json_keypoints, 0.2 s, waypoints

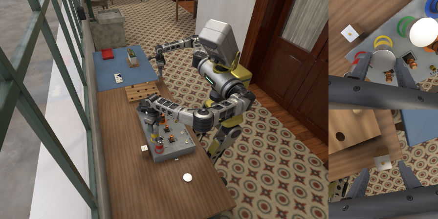R 199 -574 109, 0 0 -100, -19 -98 0, 59. L 476 42 165, 0 -1 -100, -80 -59 1, 48. Base. Camera 697 768 1020, -27 -68 -69, -92 38 -2
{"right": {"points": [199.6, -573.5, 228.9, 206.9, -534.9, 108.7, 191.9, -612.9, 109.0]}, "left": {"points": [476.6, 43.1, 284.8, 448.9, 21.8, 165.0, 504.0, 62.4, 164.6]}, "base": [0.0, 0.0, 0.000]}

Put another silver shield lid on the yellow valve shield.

{"right": {"points": [199.6, -573.4, 228.9, 206.9, -534.8, 108.8, 191.9, -612.9, 109.1]}, "left": {"points": [477.2, 44.2, 281.8, 453.6, 26.0, 162.0, 500.7, 60.6, 161.7]}, "base": [-0.1, 0.0, 0.000]}
